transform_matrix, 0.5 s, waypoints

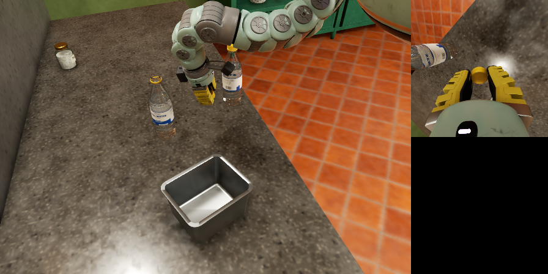R 345 310 920, 17 -29 -94, -87 41 -29, 25. Camera -350 483 1420, 71 -16 -68, -27 -96 -5
matrix: -0.469 -0.867 0.171 0.345 -0.864 0.409 -0.294 0.310 0.185 -0.286 -0.940 0.920; gripper: 0.025

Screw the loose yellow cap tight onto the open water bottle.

matrix: 0.063 -0.915 0.399 0.306 -0.967 -0.155 -0.204 0.347 0.248 -0.372 -0.894 0.946; gripper: 0.007
